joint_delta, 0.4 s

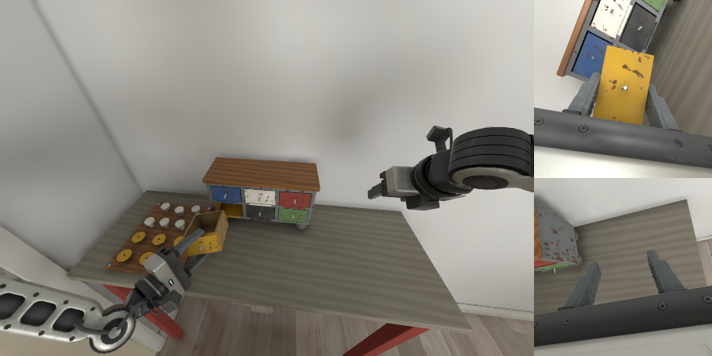R joints 120 57 -122 125 66 -62 -107, 472 -216 236, 56 2 -83, 5 -100 0, 62. L joints 59 70 -130 122 -80 -67 -119, 364 224 98, 92 -38 -7, -16 -21 -97, 56. Torso joints 481. Base. Camera 125 14 527, 78 12 -62, 16 -99 0

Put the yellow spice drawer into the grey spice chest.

L442421572410468500392490 B500500500
